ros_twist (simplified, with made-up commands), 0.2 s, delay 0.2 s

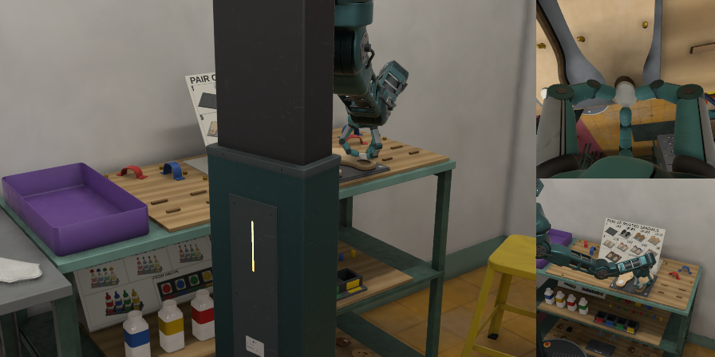R 561 238 54, -1 -1 -100, 57 -82 1, 32, tips 0 -24 136, 21 12 136, -21 12 136. Base. Camera -1049 -797 636, 72 62 -32, 65 -76 -1

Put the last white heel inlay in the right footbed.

twist: {linear: {x: -0.002, y: -0.001, z: -0.015}, angular: {x: -0.21, y: 0.08, z: 0.02}}
gripper: {position: 0.017}
thumb: {thumb_x: 0.000, thumb_y: -0.005, thumb_z: 0.002}
index: {index_x: 0.000, index_y: 0.000, index_z: 0.000}
middle: {middle_x: 0.000, middle_y: 0.000, middle_z: 0.000}
cmd_vel: {linear: {x: 0.000, y: 0.000}, angular: {z: 0.00}}
